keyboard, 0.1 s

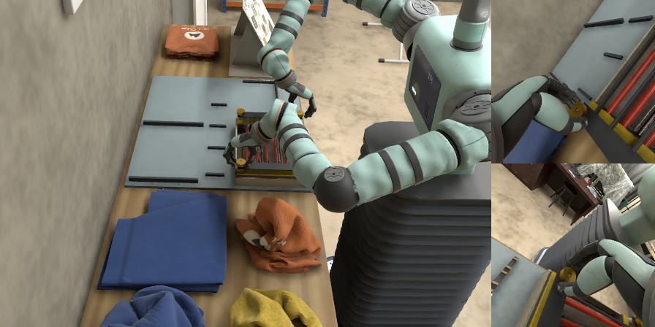R 207 846 1224, 0 100 0, 98 0 -19, 28, tips 13 19 105, 20 60 105, 5 60 105. L 27 847 980, 1 100 0, 98 -1 -19, 24, tips 13 -22 104, 20 -58 105, 6 -59 105. Base. Camera 927, 3 66 75, 100 -5 0

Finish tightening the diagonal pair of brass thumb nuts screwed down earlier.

R> e1 x10 thumb 0 2 0 index 0 -1 0 middle 0 -1 1 L> e1 x2 index 0 2 0 middle 0 2 0
